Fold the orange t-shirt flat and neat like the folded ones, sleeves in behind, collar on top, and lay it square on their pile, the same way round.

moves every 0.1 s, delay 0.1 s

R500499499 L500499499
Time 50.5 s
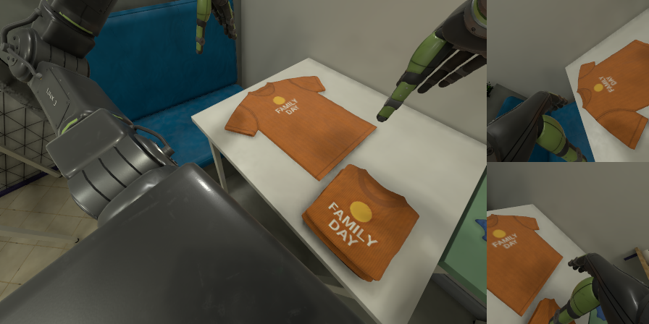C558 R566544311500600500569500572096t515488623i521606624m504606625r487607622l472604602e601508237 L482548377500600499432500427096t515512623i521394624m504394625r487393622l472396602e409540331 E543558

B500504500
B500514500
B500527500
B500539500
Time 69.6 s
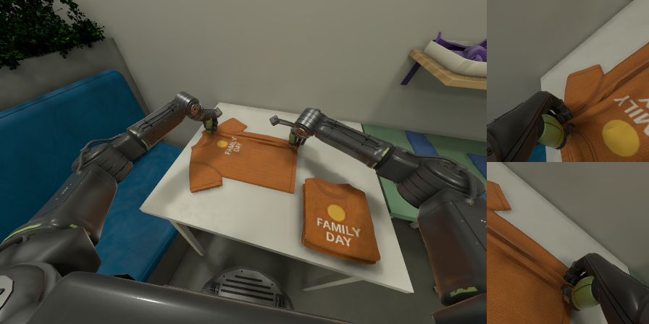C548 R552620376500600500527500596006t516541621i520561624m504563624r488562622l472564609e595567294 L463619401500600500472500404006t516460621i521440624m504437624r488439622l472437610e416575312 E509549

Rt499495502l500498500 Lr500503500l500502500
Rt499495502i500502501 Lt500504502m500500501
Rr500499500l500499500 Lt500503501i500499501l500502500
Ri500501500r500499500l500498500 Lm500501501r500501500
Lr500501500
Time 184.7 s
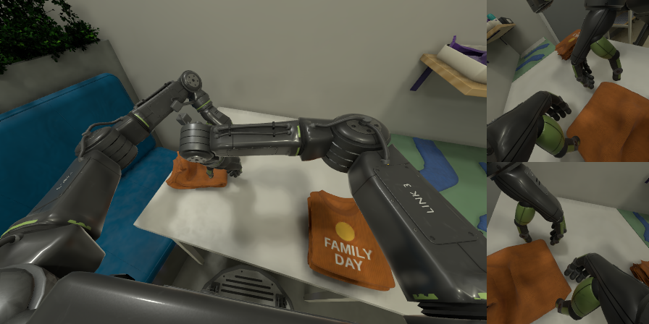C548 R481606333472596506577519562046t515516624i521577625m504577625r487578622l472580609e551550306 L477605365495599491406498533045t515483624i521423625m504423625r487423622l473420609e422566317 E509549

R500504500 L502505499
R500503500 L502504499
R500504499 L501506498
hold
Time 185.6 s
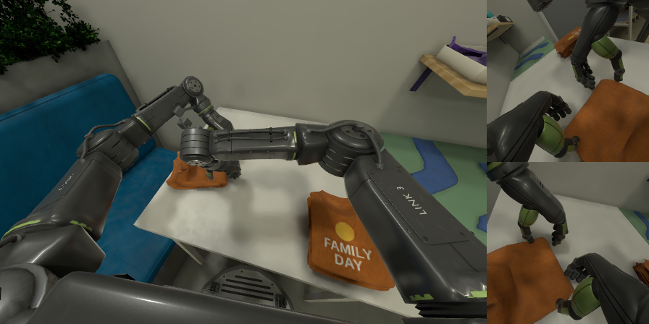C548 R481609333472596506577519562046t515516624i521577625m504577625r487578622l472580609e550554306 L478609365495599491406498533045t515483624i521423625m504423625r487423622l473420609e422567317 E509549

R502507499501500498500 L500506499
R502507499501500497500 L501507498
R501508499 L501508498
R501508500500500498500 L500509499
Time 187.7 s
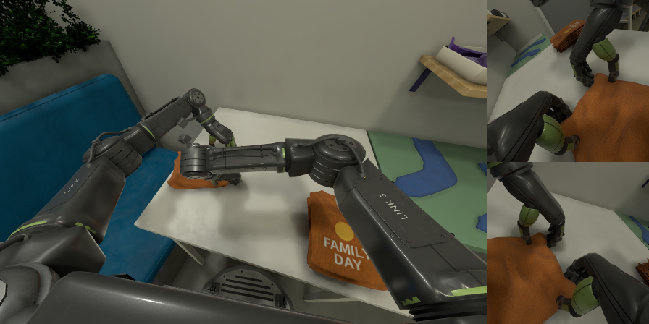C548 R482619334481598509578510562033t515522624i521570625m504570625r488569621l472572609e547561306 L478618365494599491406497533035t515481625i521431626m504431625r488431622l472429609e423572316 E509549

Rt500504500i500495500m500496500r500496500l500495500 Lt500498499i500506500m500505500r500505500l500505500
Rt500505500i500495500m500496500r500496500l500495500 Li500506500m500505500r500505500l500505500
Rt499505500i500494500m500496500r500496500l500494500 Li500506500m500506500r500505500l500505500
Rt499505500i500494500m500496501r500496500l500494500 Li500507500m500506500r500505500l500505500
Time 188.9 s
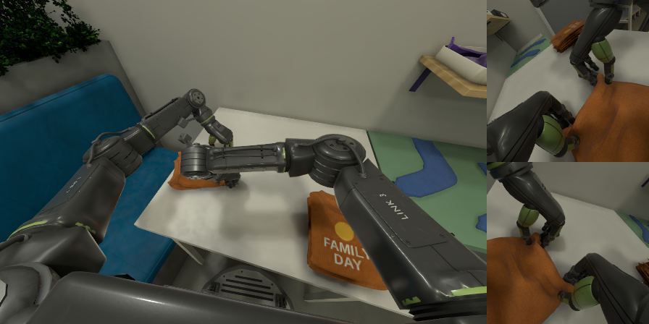C548 R482619334480598509578510562012t516529626i521556627m504556626r488555621l472552610e547561306 L478619365494599491406497533018t515482624i522448626m504449626r487450622l472448609e422572316 E509549

Rm500493499r500495500 Lt500484498i499507497m500503498
Rm500494499r500495500 Lt502470493i498514494m501506496
Rt499508499i500495499m500498499r500496500 Lt503458486i497519491m501508494
Rt501523494i499488496m500495497 Lt503462485i497519490m501510495
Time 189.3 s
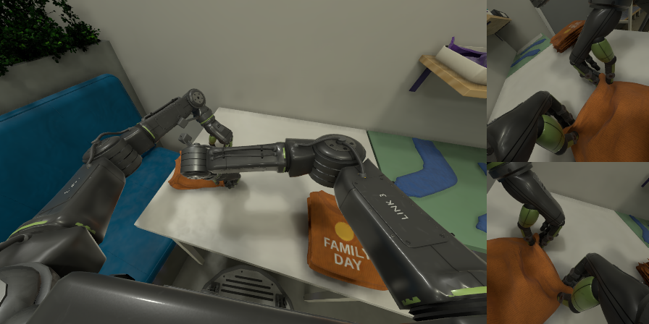C548 R482619334480598509578510562009t516527625i521551626m504551626r488549622l472549610e547561306 L478619365494599491406497533005t516473624i522452625m504452625r487453622l473451609e422572316 E509549

Rt502536486i498482492m500492495 Li496520490
Rt503541481i497477489m501489494 Lt503464485m502511495
hold
Ri497476488m501489494 Lt503463484
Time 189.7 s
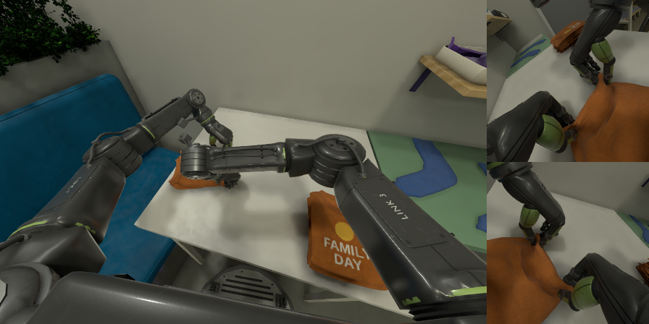C548 R482619334480598509578510562004t517532625i521551626m505551626r488547622l472549610e547561306 L478619365494599491406498533003t516471624i522453625m503452625r487453622l473451609e422572316 E509549

Rm500488494
Rt503539481 Lt503463484
L501502499
R501496498 L501498500
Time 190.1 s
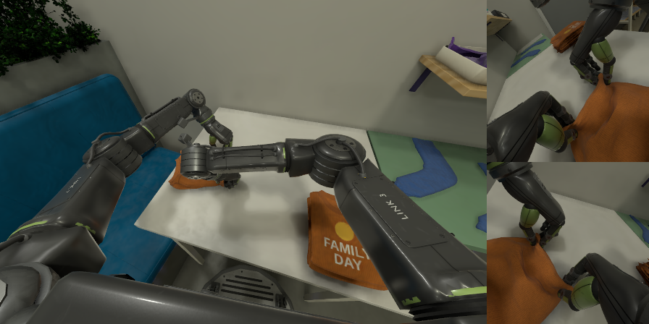C548 R482619334480598509578510562004t518532625i522551626m509551626r488547622l472549610e547561306 L478619365494599491406498533003t516471624i522452625m504452626r487453622l473451609e422572316 E509549

R501490498 L500492500
R501487499499500501500 L501487499m502512494
R501484499 L501483499
R501482498 L501482499501500501500t503463483
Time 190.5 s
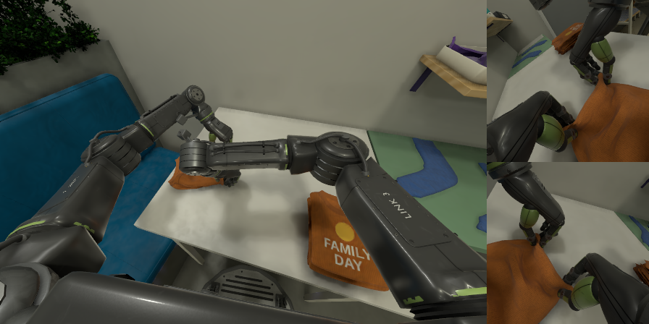C548 R482615334480598508578511562003t518533625i522552626m509551626r488547622l472549610e547560305 L478615364495599491406498533003t516470624i522452625m502452626r487453622l473451609e422571316 E509549

R501482498 L501481500
R501482499500500501500 L501481500
R501481499e501487501 L501481499500500501500
R502481498499500501500e502482501 L501481500e502490503
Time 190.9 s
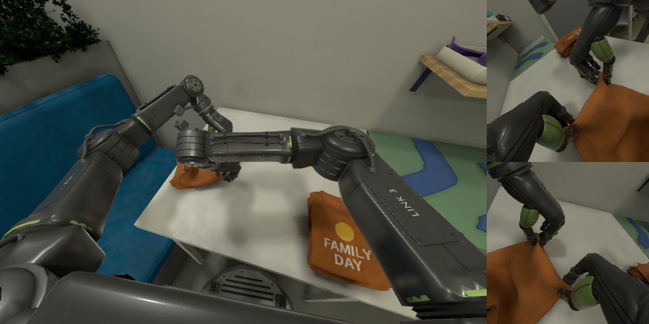C548 R482607334479597508578512562003t518533625i522552626m509551626r488547622l472549610e548556306 L478607364494599491406497533003t516470624i522452625m502452626r487453622l473451609e422567317 E509549

R502482498e502479500 L501481500e502488503
R501482499e500483500 L501482499501500501500
R501484499e502483499 L501484499
R501486499500499501500e501483499 L501486500
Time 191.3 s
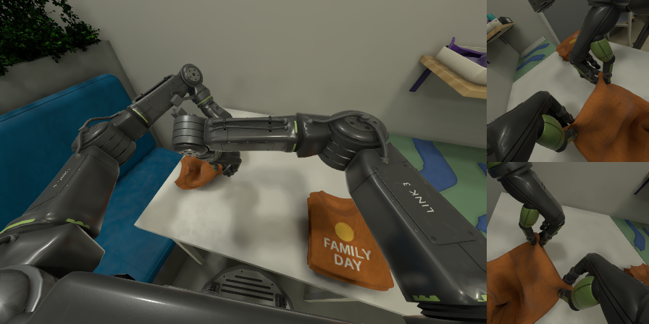C548 R483600334478597507578513561003t518533625i522552626m509551626r488547622l472549610e549549306 L478600365492599492406496533003t516470624i522452625m502452626r487453622l473451609e422563318 E509549

R501488498e500487499 L501489499500501501500
R501491498e501490499 L501491500
R501497498499500500500e499496499
Re499501500 L501499499
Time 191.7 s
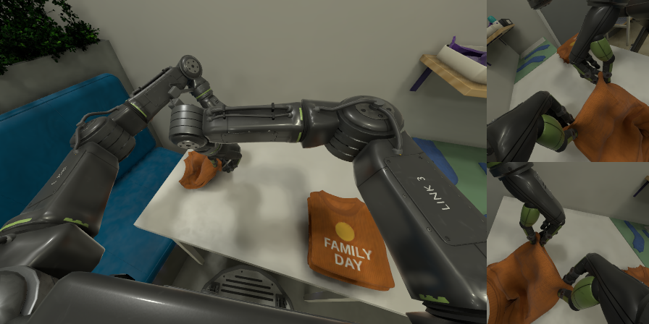C548 R483595334477597507577514562003t518533625i522552626m509551626r488547622l472549610e549541306 L478595365492599492406495534003t516470624i522452625m502452626r487453622l473451609e423560318 E509549

hold
hold
hold
hold
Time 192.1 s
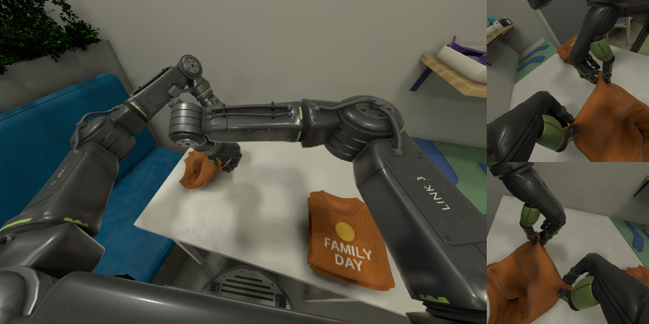C548 R483595334478597506577514562003t518533625i522552626m509551626r488547622l472549610e549542306 L478595365492599492406495534003t516470624i522452625m502452626r487453622l473451609e423560318 E509549

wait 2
R501494499 L500494500500499500500
R501488499 L500489500
R501485499e500486498 L501486500
R501485498501499500500e498481497 L501485499
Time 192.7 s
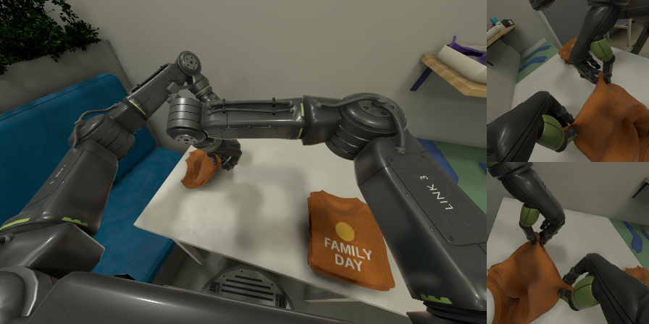C548 R483592334478597506577514562003t518533625i522552626m509551626r488547622l472549610e549541305 L478592365492599491406495533003t516470624i522452625m502452626r487453622l473451609e423559318 E509549

R502484499501499499500e499484497 L501483500500499500500
R502483499e501488497 L501483500500498500500
R502482500500498500500e502487497 L501482501
R503481500501498499500e502484496 L501481501500498499500
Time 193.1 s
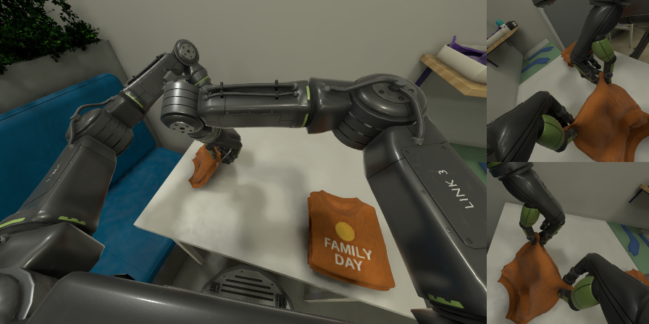C548 R483585334478597507577513563003t518533625i522552626m509551626r488547622l472549610e549533304 L478585365492599491405495531003t516470624i522452625m502452626r487453622l473451609e424556319 E509549

R504481500501498499500e500481495 L501481501
R503481501501498499500e502483495 L501481501500497499500
R504481501501497499500e503487496 L501481502500497499500
R505481502501497499500 L501481502500497499500
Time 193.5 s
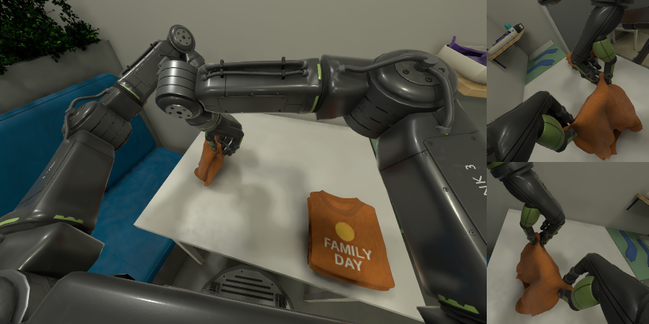C548 R484578335480598507575511565003t518533625i522552626m509551626r488547622l472549610e550526302 L479578366495599491404497528003t516470624i522452625m502452626r487453622l473451609e425552319 E509549

R505481502501497499500 L501481502500496499500
R505481502501496499500e504486494 L502481502500496499500
R505482503502496499500e504481492 L502482503500496499500
R506482503502496499500e505484493 L502483503500496499500
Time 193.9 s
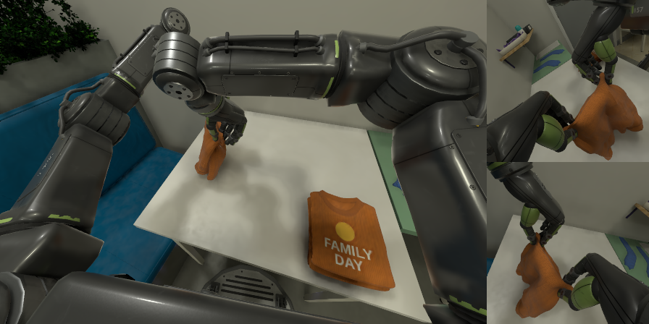C548 R486570337481598508572508569003t518533625i522552626m509551626r488547622l472549610e552520300 L479569367497599490402499522003t516470624i522452625m502452626r487453622l473451609e426548319 E509549

R508482504502495498500 L502483503500495498500
R510483505502495498500 L503484504500494498500
R512484507502494498500 L505483505500493498500
R515484508503492498500 L506483506500492498500
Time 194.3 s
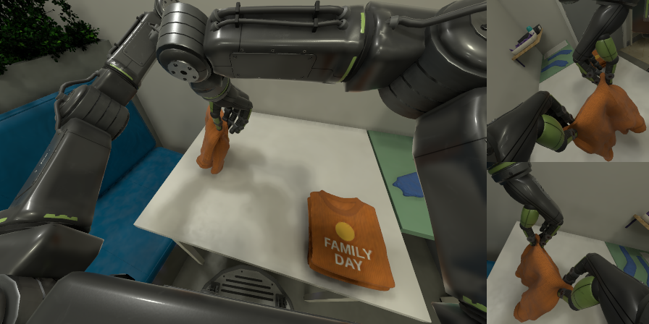C548 R489563339483598509567505574003t519533625i522552626m509551626r488547622l472549610e555515298 L480564369500599489401502515003t516470624i522452625m502452626r487453622l473451609e427544320 E509549

R518483509503491497500 L508484506500491497500
R520483511503491497500 L509484507500490496500
R521484512504490497500 L509484507500489496500
R522485513504489497500 L510485507500489497500
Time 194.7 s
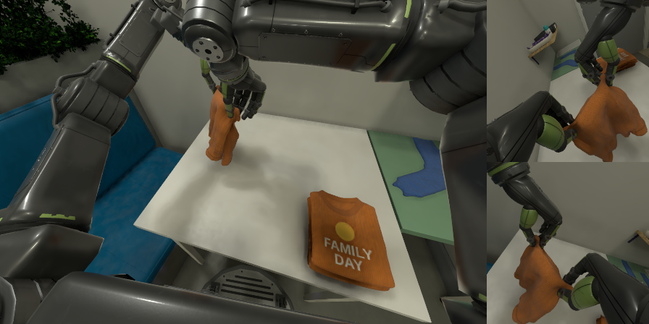C548 R496557344486598511558500582003t519533625i522552626m509551626r488547622l472549610e562513296 L483557373506599489400507502003t515470624i522452625m502452626r487453622l473451609e429541320 E509549

R523486514504489497500 L511487507501488497500
R524487514504489497500 L512487507501488496500
R523489514504490498500 L512489507501488496500
R523490514504490498500 L513490506501488496500
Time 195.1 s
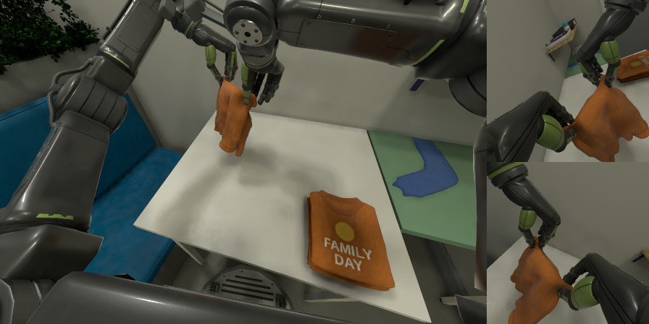C548 R506551351488598514543493590003t520533625i522552626m509551626r488547622l472549610e573512294 L487551377514599491402512484003t515470624i522452625m502452626r487453622l473451609e429540320 E509549

R523492514504490498500 L512492505501489497500e497497499
R521493513504490498500 L512493505501489497500
R520494512504491498500 L512494504501489497500
R520494512504492499500 L512496503501490497500
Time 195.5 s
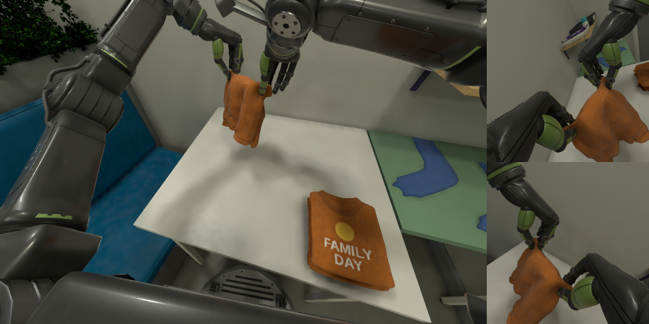C548 R516548358489598518526486595003t520534625i522552626m508550626r488547622l472549610e583515292 L494547380520598496408518465003t515470624i522452625m502452627r487453622l473451609e428539319 E509549

R520495512504492499500 L512496503502490497500
R520495512504492499500 L512496503502490498500
R519495512504492499500 L513495503502490498500
R519496511503492499500 L513495502502490498500
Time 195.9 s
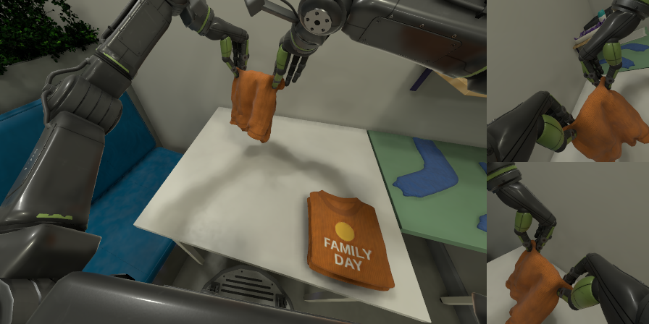C548 R525546364489597521514480597003t520534625i522552626m508550626r488547622l472549610e591518290 L499546383524597502415522452003t514470624i522452625m502452627r487453622l473451609e426540319 E509549

R518496511503493499500 L513496502501491498500
R518496511503493499500 L512497502501491498500
R517497510503493499500 L513497502502491498500
R517497510503493500500 L512497502502491499500
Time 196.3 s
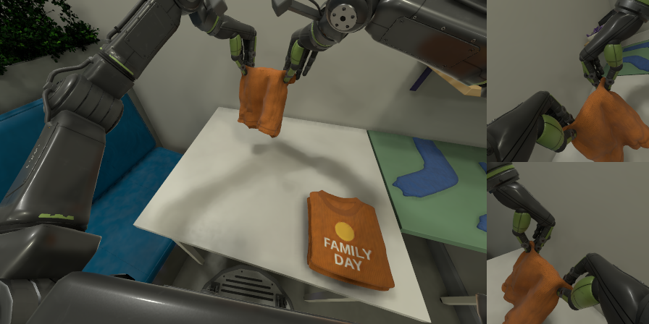C548 R533545370488596524502476597002t521534625i522552626m508550626r488547622l472549610e597522288 L504545385526596507423525441003t514470624i522452625m502451627r487453622l473451609e427539319 E509549

R516497509503494500500 L512498501502492499500
R515497509503494499500 L512498501502492499500
R514497509503494499500 L511498501501492499500t506463484
R514498508502495500500 L511498500501493499500
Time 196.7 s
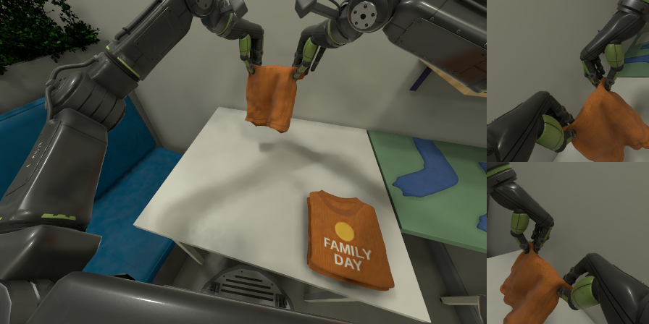C548 R539544374486596526492473596002t521534625i522552626m508550626r488547622l472549610e601526287 L510544386526596513432528432003t513470624i522452625m502451627r487453622l473451609e428538319 E509549

R513499507502495500500e505504497 L510498500502493499500e504494501
R512498507502495500500 L510498501502494499500
R511497506502496500500 L509498500501494499500
R509499505502497500500 L508499500501495499500
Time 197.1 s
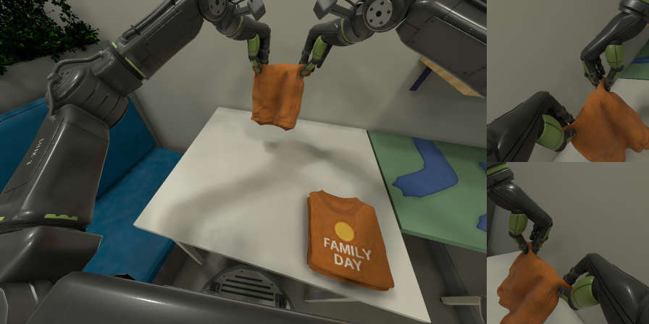C548 R545544378484595527485470594002t521534625i522552626m508550626r488547622l472549610e603528286 L514544387526595518439530427003t513469624i522452625m502451627r487453622l473451609e430536319 E509549

R505499503
hold
L499498499
hold
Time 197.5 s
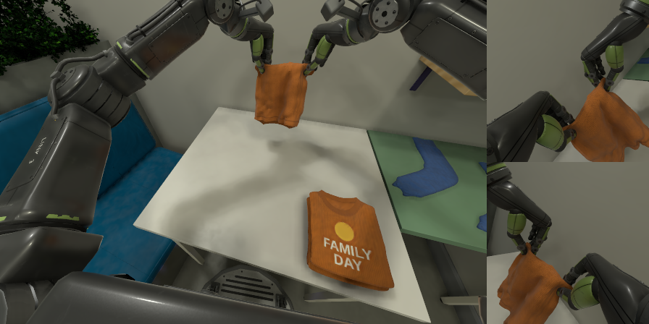C548 R547544380484594529483469594002t521534625i522552626m508550626r488547622l472549610e604529285 L516544387526595519442531425003t513469624i522452625m502451627r487453622l473451609e431536320 E509549

hold
L499499499500499500500
R499499499
R498499499
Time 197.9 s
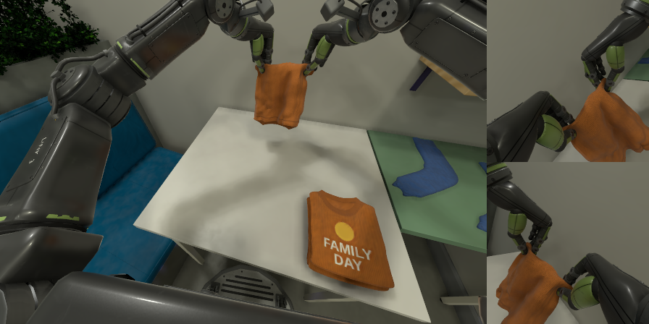C548 R547544380484594529483469594002t521534625i522552626m508550626r488547622l472549610e604529285 L516544387526595519442531424003t513469624i522452625m502451627r487453622l473451609e432536320 E509549

hold
hold
hold
hold
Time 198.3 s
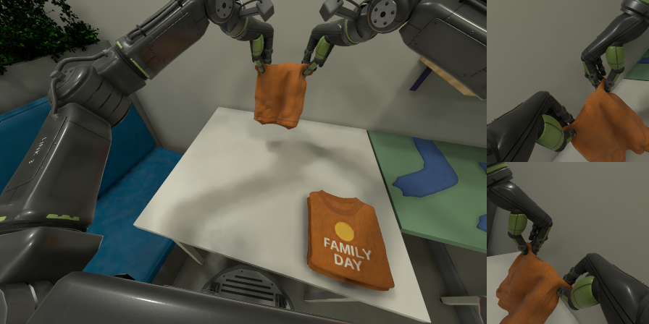C548 R547544380484594528483469594002t521534625i522552626m508550626r488547622l472549610e604529286 L516544387526595519442531424003t513469624i522452625m502451627r487453622l473451609e432536320 E509549

hold
hold
hold
hold
E490499
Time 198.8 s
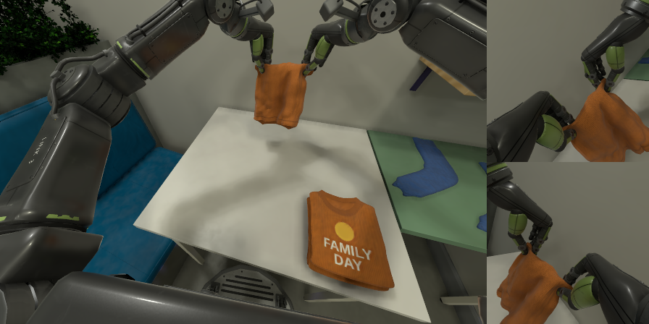C548 R547544380484594528483469594002t521534625i522552626m508550626r488547622l472549610e604529286 L516544387526595519442531424003t513469624i522452625m502451627r487453622l473451609e432536320 E509549

E469498
E440496
E410494
E383493
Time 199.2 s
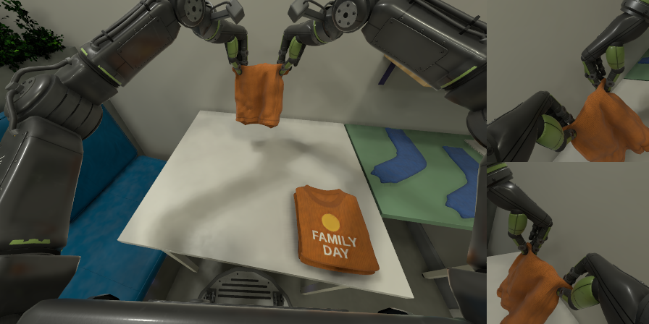C548 R523544385480594526469469590002t521534625i522552626m508550626r488547622l472549610e594529301 L491544388522595523455531416003t513469624i522452625m502451627r487453622l473451609e419536307 E499548

E361491
E347491
E340490
E343490
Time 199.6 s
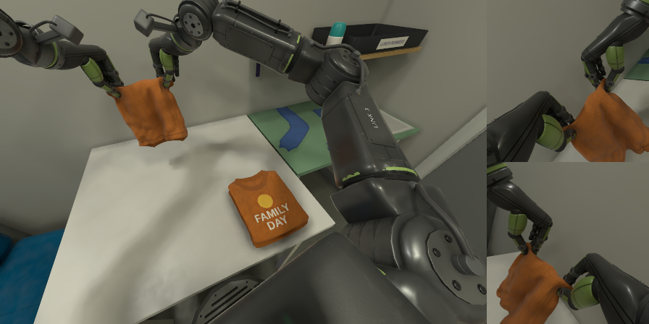C546 R431545370469594509423469556002t521534625i522552626m508550626r488547622l472549610e537530342 L403545354505595532511531406003t513469624i522452625m502451627r487453622l473451609e389537247 E465546

E353491
E371492
E395494
R501498499501499500500 E426495
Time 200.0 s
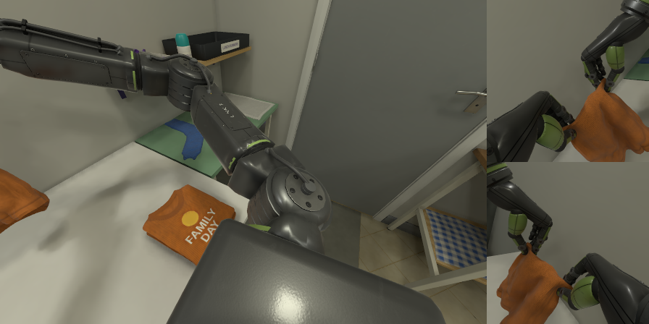C543 R362546301469594489405469500002t521534625i522552626m508550626r488547622l472549610e464531341 L349546272485595529565531430003t513469624i522452625m502451627r487453622l473451609e401537178 E428544

E457497
R502499499500500500500
hold
R501499500
